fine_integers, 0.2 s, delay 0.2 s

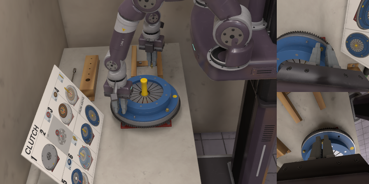R 294 -116 147, 1 0 -100, -97 26 -1, 9. L 419 117 109, 0 1 -100, 97 -25 0, 18. Base. Camera 298 1097 1023, 4 -76 -65, -100 0 -6
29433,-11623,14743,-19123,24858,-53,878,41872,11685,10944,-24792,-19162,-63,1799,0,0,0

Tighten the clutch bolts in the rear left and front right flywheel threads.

23749,-8472,12361,-19258,24846,-86,0,41828,11426,10138,-24861,-19226,-75,1799,5,-8,-2
